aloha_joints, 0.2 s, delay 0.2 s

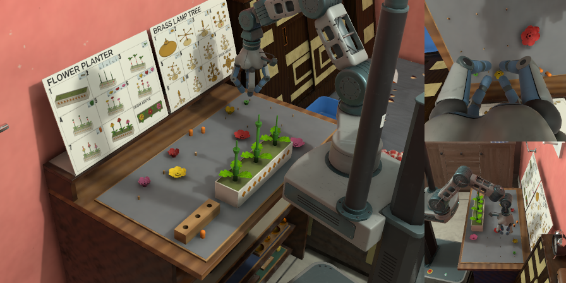R joints 53 -54 34 91 0 56 -48, 588 -124 139, -1 0 -100, 65 76 0, 30, tips 0 -24 157, 24 0 157, 0 24 157, -24 0 157. Torso joints 584. Camera -588 1130 1089, 61 -56 -57, -67 -74 1
[0.927, -0.945, 0.586, 1.592, -0.003, 0.973, -0.846, 0.18, 0.000, -0.024, 0.157, 0.024, 0.000, 0.157, 0.000, 0.024, 0.157, -0.024, 0.000, 0.157, 0.584]

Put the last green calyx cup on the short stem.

[0.820, -0.696, 0.879, 1.262, 0.002, 1.003, -0.962, 0.19, 0.000, -0.024, 0.157, 0.024, 0.000, 0.157, 0.000, 0.024, 0.157, -0.024, 0.000, 0.158, 0.584]
